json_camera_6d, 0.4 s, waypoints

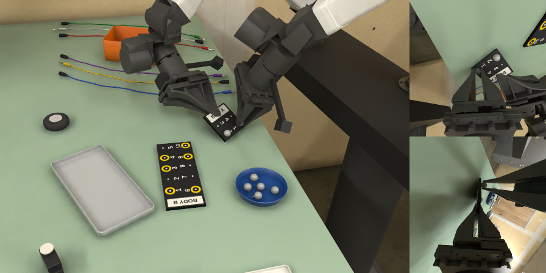R 23 -51 944, 46 84 -28, 42 -48 -77, 5. L 81 -31 939, -42 49 76, -89 -5 -46, 13. Camera 563, 3 -80 -60
{"right": {"position": [0.023, -0.051, 0.944], "rotation": [0.783, -0.234, 0.576, 0.421, -0.483, -0.768], "gripper": 0.005}, "left": {"position": [0.081, -0.031, 0.939], "rotation": [0.186, 0.868, -0.461, -0.887, -0.053, -0.459], "gripper": 0.013}}

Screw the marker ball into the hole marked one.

{"right": {"position": [0.023, -0.051, 0.944], "rotation": [0.783, -0.235, 0.575, 0.420, -0.482, -0.769], "gripper": 0.000}, "left": {"position": [0.079, -0.032, 0.939], "rotation": [-0.510, 0.559, -0.653, -0.745, -0.667, 0.012], "gripper": 0.012}}
